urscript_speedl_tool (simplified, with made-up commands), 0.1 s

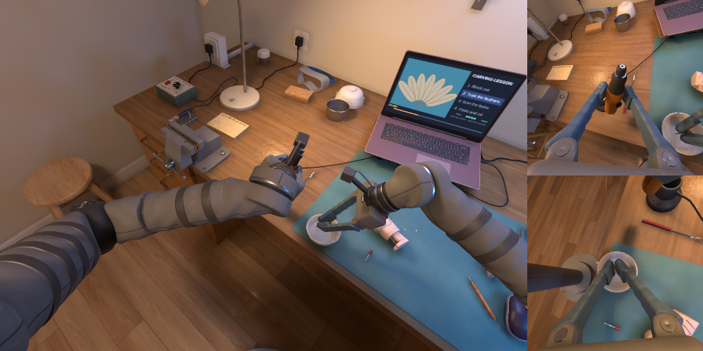R 156 597 344, -56 82 13, 25 1 97, 1. L 67 509 463, 22 59 78, 78 37 -51, 31. Camera 663, 0 76 65, 100 0 0

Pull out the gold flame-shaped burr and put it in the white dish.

right: speedl(in_tool([-0.038, 0.005, 0.053, 0.00, 0.00, 0.00]), a=5)
right: rq_move(255)
left: speedl(in_tool([0.000, 0.000, 0.000, 0.00, 0.00, 0.00]), a=5)
left: rq_move(254)
